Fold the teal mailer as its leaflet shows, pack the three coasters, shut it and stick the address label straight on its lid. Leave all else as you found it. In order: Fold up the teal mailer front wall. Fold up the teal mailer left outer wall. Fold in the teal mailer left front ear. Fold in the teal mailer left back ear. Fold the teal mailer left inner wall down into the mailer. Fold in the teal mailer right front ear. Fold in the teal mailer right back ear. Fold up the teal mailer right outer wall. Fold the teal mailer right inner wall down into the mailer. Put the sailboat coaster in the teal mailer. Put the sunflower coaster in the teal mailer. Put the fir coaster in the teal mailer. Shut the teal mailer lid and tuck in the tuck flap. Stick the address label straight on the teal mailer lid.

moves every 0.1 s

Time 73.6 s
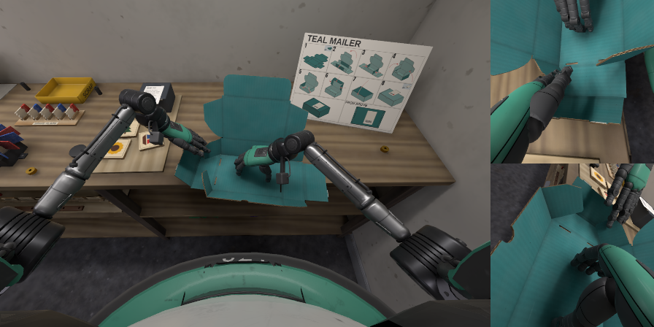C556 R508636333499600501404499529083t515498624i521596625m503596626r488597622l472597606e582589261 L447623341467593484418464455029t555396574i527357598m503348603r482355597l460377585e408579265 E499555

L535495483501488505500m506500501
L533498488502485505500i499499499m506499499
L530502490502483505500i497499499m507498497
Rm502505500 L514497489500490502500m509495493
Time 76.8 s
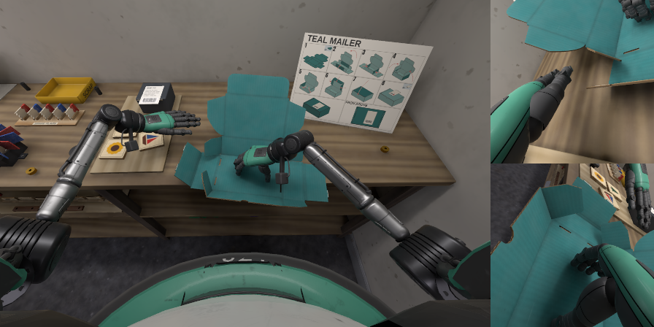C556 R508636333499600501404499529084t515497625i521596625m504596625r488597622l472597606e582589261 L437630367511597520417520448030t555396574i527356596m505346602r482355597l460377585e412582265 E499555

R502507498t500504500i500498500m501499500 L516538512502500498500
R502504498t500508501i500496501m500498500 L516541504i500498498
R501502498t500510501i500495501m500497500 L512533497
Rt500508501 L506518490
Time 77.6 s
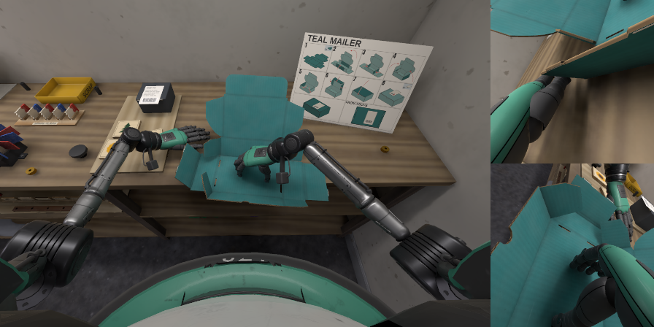C556 R508636332500600500404500528077t515501625i521592626m504595625r488597622l472597606e582589261 L443647364512597522418522447030t554396574i526355595m505346602r482355597l460377585e418586262 E499555

Rt500499500 L497500487500495499500
R501502500i500501499 L497500487500495500500t501500500
Rm500501500 L496501487500495500500t502501500
Rt500499500 L495500488500495500500t501500500
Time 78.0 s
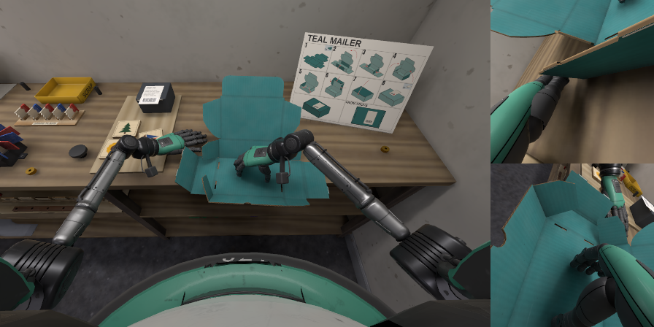C556 R508636332500600500404500528079t515500625i521594625m504595625r488597622l472597606e582589261 L442647359510597523422522441029t555396574i526356597m505346602r482355597l460377585e415589254 E499555

Ri500501500 L495500489500495500500t503501500
L494500490500495500500t499500500
Ri500501500 L495500492500496500500t501501500
hold
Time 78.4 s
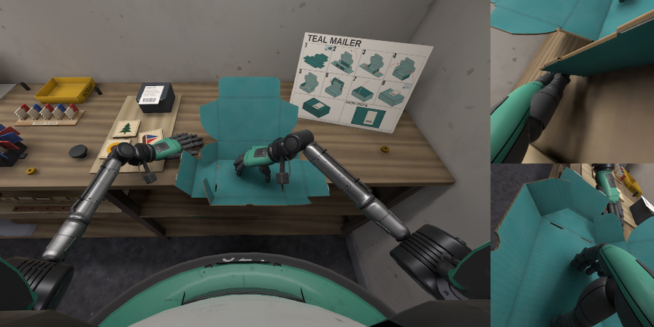C556 R508636332500600500404500528081t515499625i521595625m505595625r488597622l472597606e582589261 L439647355509597523427522436029t554396574i526356597m505346602r482355597l460377585e413590248 E499555

Lt502501500
Lt501500500
hold
hold
Lt501500500
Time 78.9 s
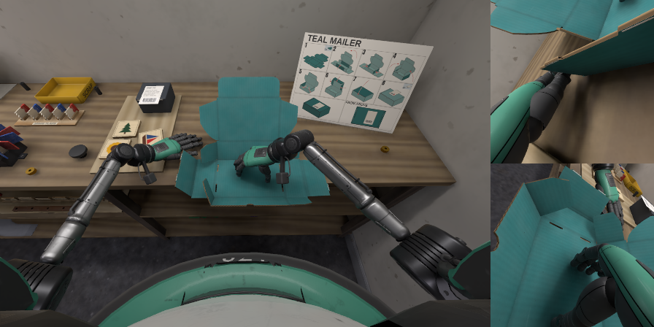C556 R508636332500600500404500528082t515499625i521595625m505595625r488597622l472597606e582589261 L439647354508597523427522435030t555396574i526356597m505346602r482355597l460377585e413590248 E499555

L500499499
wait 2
Lt501500500
hold
L500499501t502501500
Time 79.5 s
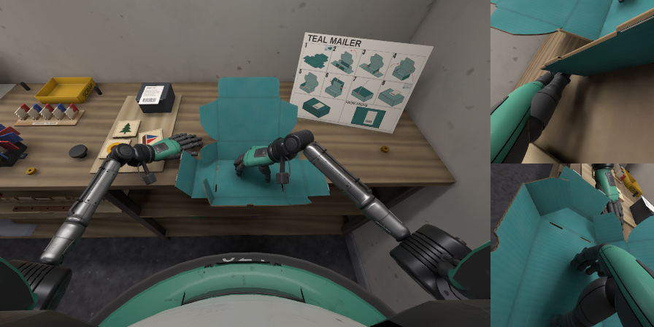C556 R508636332500600500404500528082t515499625i521595625m505595625r488597622l472597606e582589261 L439647354508597524427522435030t557397574i526356597m505346602r482355597l460377585e413590248 E499555

R501504500 L500494508496503502500t497499500
R501507500 L499489515492505504500t498499500
R501510500 L497483514489506507500
R501513500 L496482505486506509500t501500500
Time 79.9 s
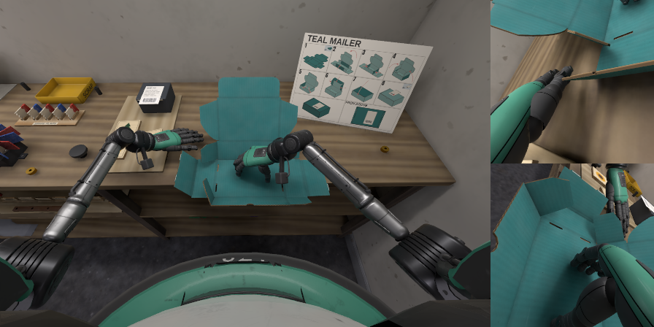C556 R508636332500600501404500528083t515497625i521595625m505594624r488597622l472597606e582589262 L438642358503599512422510439030t555396574i526356597m505346602r482355597l460377585e412586257 E499555

L496481499485506510500
L497481496485505511500t501500500
Rt500502500 L500481491486505512500
L503481484488505514500t501500500
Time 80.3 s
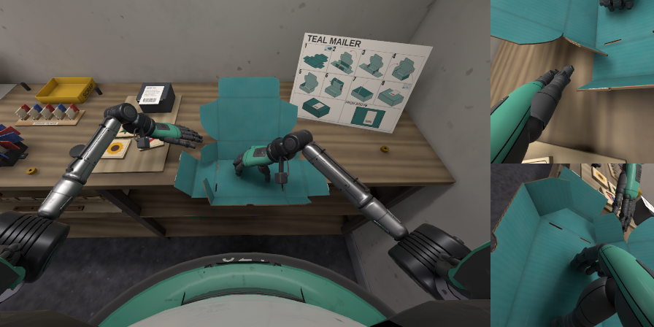C556 R508636333500600501404500528083t515496624i521595625m505593624r488597622l472597606e582589262 L437634354487599492418485445030t557397574i526356597m505346602r482355597l460377585e410580265 E499555

L507482475489505515500t499500500
L511482469490505514500
L518483468493505510500
L521484472496505505500
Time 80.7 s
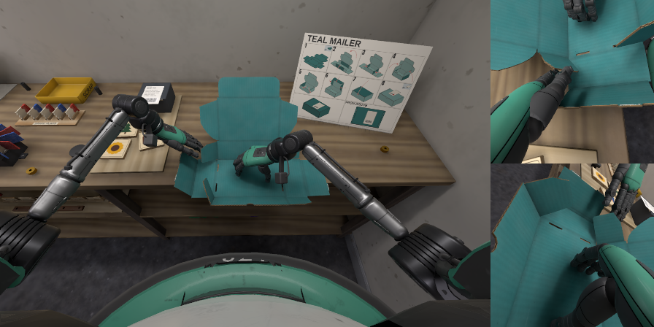C556 R508636333500600501404499528083t515496624i521595625m505593624r488597622l472597606e582589262 L441626341469594483419465453030t556396574i526356597m505346602r482355597l460377585e407579264 E499555

L516490483
L507497494499501500500
hold
Li501500500
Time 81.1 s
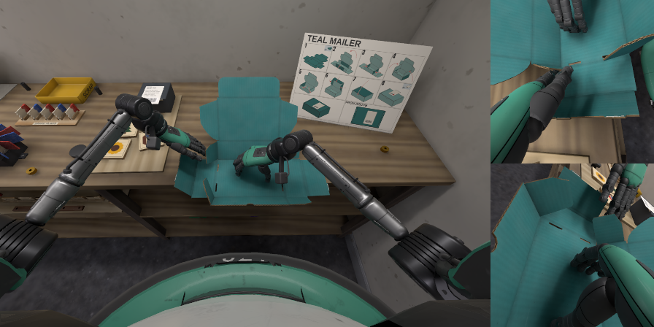C556 R508636333500600501404499528083t515496624i521595625m505593624r488597622l472597606e582589262 L444624338468593483418464455030t556396574i526356597m505346602r482355597l460377585e406579263 E499555

hold
hold
L500501503
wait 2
L501500502
